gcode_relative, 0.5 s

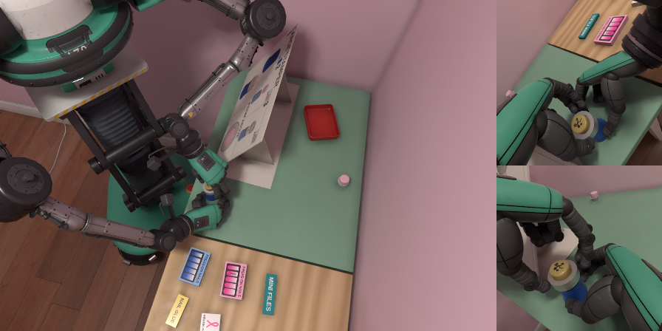R 371 104 19, -62 51 -60, 64 77 0, 31, tips 15 23 124, 24 69 125, 7 69 125, -10 43 56, -22 41 51. L 367 108 64, -1 0 -100, -97 -23 1, 46, tips 14 -15 124, 24 -76 125, 6 -77 125, -10 -41 58, -22 -40 52. Base. Camera 723 -54 939, -35 29 -89, 62 79 2

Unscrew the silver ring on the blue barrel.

T1 G91 G1 X0.0 Y0.0 Z0.0 A0.0 B0.0 C0.0 S16.0
T2 G91 G1 X-0.3 Y0.4 Z-2.0 A-0.3 B0.0 C-53.2 S39.6
T2 M100 (thumb) 0.5 -5.6 0.0
T2 M100 (index) -1.0 4.6 0.0
T2 M100 (middle) -0.5 6.1 -0.4
T2 M100 (ring) 0.2 1.0 8.0
T2 M100 (little) 0.1 1.2 7.8
